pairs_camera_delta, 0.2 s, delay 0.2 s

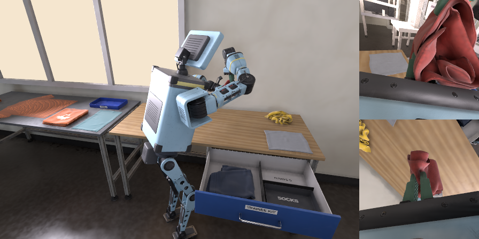R 381 -273 1494, 24 84 49, -67 50 -55, 7. L 396 -200 1543, 71 34 -62, -70 32 -64, 6. Base. Camera 1031, -3 -90 -44

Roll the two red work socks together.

R: position x=-3 y=+1 z=-4 rotation rx=+0.0 ry=+0.1 rz=+0.0 grip=+1 | L: position x=+0 y=-1 z=+0 rotation rx=+0.0 ry=+0.0 rz=-0.1 grip=-1 | base forward=+0 left=+0 turn_left=+0.0
